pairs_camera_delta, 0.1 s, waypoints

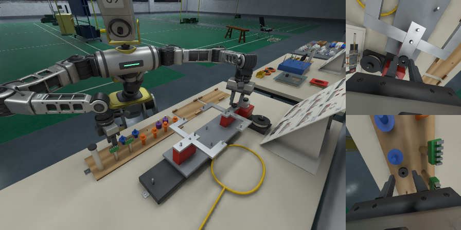R -266 125 692, -1 81 58, 68 43 -59, 46. L 308 -56 777, -1 81 58, -80 -36 48, 27. Base. Camera 559, 1 -81 -58

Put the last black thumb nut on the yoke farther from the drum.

R: position x=+0 y=+17 z=+12 rotation rx=+0.5 ry=+0.3 rz=+0.6 | L: position x=+0 y=+1 z=+0 rotation rx=-0.4 ry=+0.2 rz=-0.1 grip=-27 | base forward=+0 left=+0 turn_left=+0.0
